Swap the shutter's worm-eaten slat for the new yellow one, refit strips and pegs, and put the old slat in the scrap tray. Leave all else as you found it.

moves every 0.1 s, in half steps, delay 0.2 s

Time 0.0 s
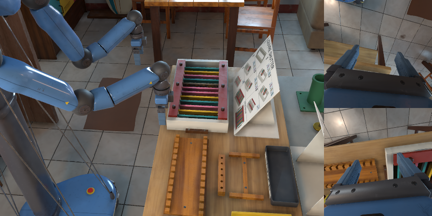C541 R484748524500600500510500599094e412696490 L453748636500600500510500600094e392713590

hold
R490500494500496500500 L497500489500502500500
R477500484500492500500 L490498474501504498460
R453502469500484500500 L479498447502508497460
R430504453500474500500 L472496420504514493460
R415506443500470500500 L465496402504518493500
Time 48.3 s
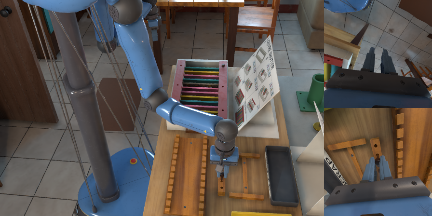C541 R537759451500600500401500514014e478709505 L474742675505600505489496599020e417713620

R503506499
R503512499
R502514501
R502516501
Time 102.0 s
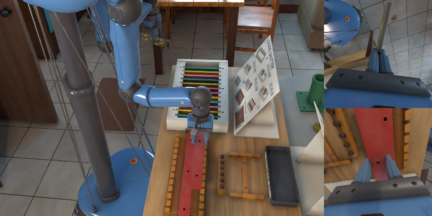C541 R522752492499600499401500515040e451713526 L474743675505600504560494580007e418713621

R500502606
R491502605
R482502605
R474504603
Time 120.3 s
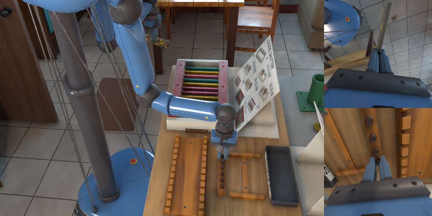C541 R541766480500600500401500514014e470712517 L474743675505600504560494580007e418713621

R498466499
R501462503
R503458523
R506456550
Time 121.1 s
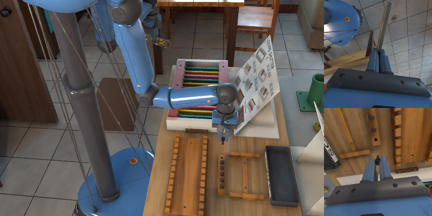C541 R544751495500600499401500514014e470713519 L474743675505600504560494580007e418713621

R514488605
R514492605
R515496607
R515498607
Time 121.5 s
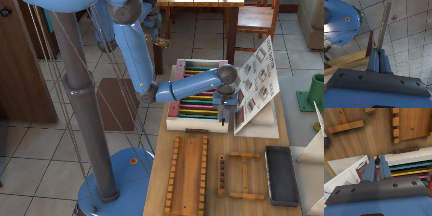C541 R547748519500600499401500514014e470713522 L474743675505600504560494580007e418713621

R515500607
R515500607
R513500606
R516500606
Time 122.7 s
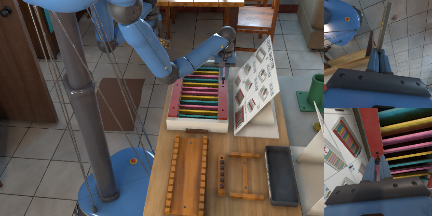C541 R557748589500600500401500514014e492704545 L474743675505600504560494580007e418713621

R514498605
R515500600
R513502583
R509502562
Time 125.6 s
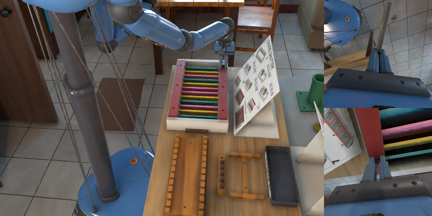C541 R562758624500600500401500514014e506685569 L474743675505600504560494580007e418713621

hold
R501496498500500500514
hold
hold
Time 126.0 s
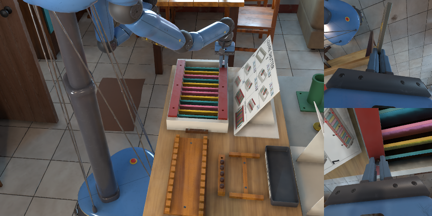C541 R562758624500600501401500514014e506685569 L474743675505600504560494580007e418713621

hold
R498498499
hold
R500498500
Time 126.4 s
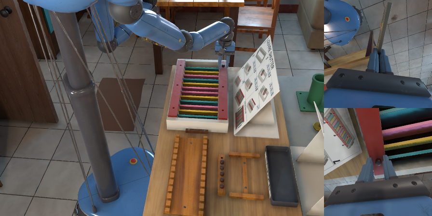C541 R562758624500600500401500514028e506685569 L474743675505600504560494580007e418713621

R500484500
R498468492
R494468458
R490480421
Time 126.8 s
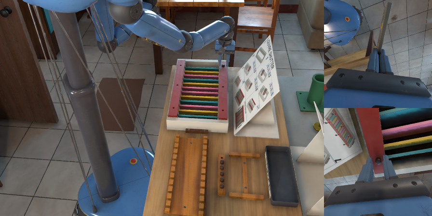C541 R562754623500600500401500514028e505687568 L474743675505600504560494580007e418713621

R484490402
R484498394
R485502393
R486502395
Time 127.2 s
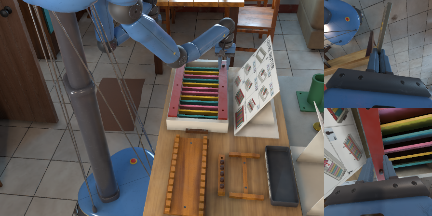C541 R559751604500600501401500514028e497699553 L474743675505600504560494580007e418713621

R486500395
R487502394
R485502393
R484500394
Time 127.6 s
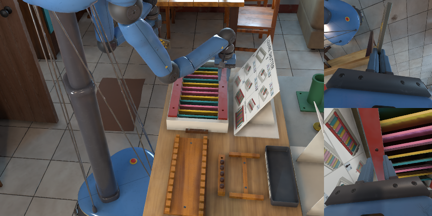C541 R556751581500600501401500514028e488707540 L474743675505600504560494580007e418713621

R486500395
R486502395
R486502395
R486500395
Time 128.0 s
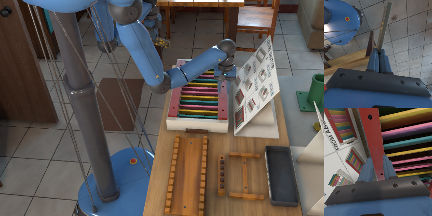C541 R552751558500600501401500514028e479711530 L474743675505600504560494580007e418713621

R486500395
R486500395
R486500395
R486502395
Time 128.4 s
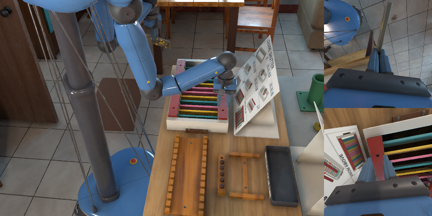C541 R549751535500600501401500514028e472712524 L474743675505600504560494580007e418713621

R487504396
R487504396
R487508396
R487512396
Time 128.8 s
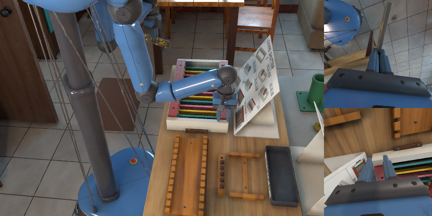C541 R546752512500600501401500514028e469713521 L474743675505600504560494580007e418713621

R487518396
R487524396
R488528399
R489532406
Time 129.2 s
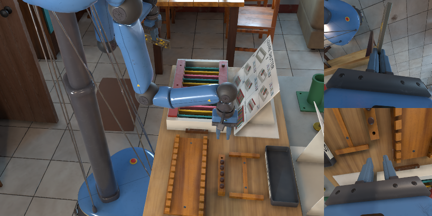C541 R542756489500600501401500514028e470712518 L474743675505600504560494580007e418713621

R492534429
R495536456
R497534480
R499528493498500499500
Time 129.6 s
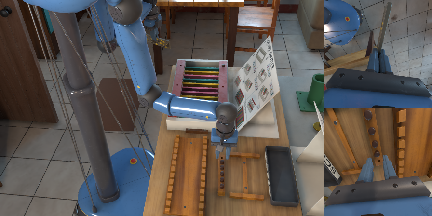C541 R540763474500600501401499514028e472712514 L474743675505600504560494580007e418713621

R501518498
hold
hold
hold
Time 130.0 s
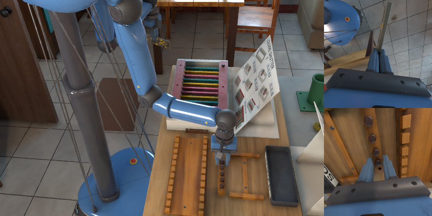C541 R540768473500600500401500514028e472712514 L474743675505600504560494580007e418713621

R500500500500500500472
hold
hold
R500498500
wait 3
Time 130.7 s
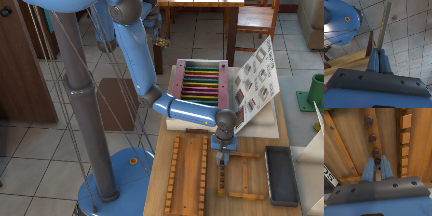C541 R540767473500600500401500514014e472712514 L474743675505600504560494580007e418713621

hold
R500498500
R500492500
R500484500
R500474500
R500468500
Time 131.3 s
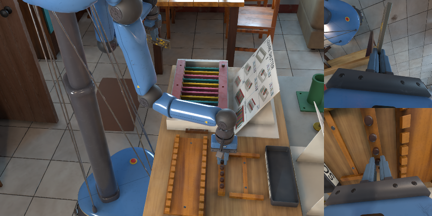C541 R540766473500600500401500514014e472712514 L474743675505600504560494580007e418713621

R500464500
R497460514
R491456536
R484458565
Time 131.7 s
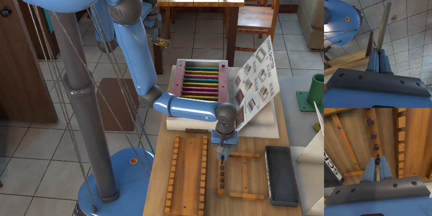C541 R540758474500600500401500514014e472712515 L474743675505600504560494580007e418713621

R479466589
R479476603
R477482606
R477486606
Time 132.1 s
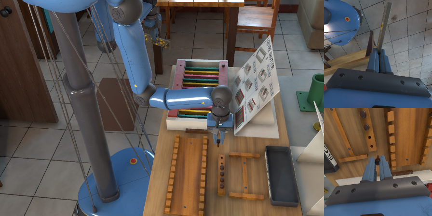C541 R536750492500600499401500514014e465713520 L474743675505600504560494580007e418713621

R477492606
R477496606
R478498609
R477500611
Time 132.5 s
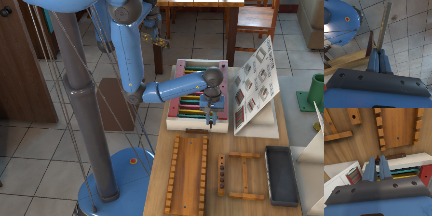C541 R532748515500600499401500514014e456713523 L474743675505600504560494580007e418713621

R476500608
R476502608
R478502609
R478500607
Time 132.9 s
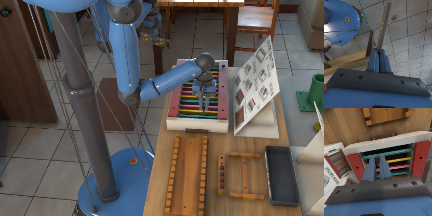C541 R526748539500600499401500514014e452713521 L474743675505600504560494580007e418713621

R478500609
R478502609
R478502609
R478500609
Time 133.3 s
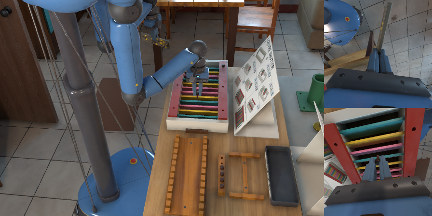C541 R522748563500600499401501514014e457713522 L474743675505600505560494580007e418713621

R478500609
R477500611
R477500611
R478500609
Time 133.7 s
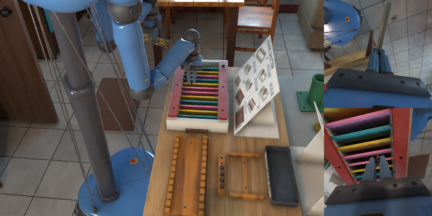C541 R517748587500600500401500514014e465713530 L474743675505600504560494580007e418713621

R478500609
R479500610
R478500609
R479502598
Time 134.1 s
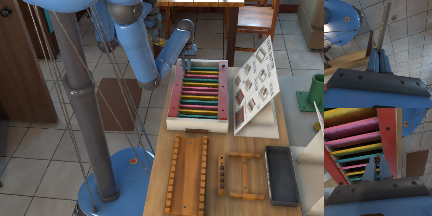C541 R512748611500600500401500514014e472710545 L474743675505600505560494580007e418713621

R484504578
R489504560
R491504545
R493504528
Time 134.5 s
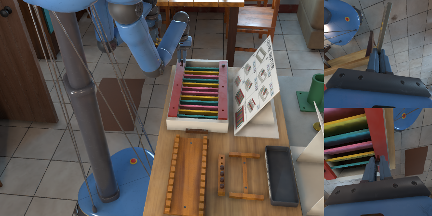C541 R508749629500600500401500514014e475705557 L474743675505600504560494580007e418713621

R498502512500500500500
hold
hold
hold
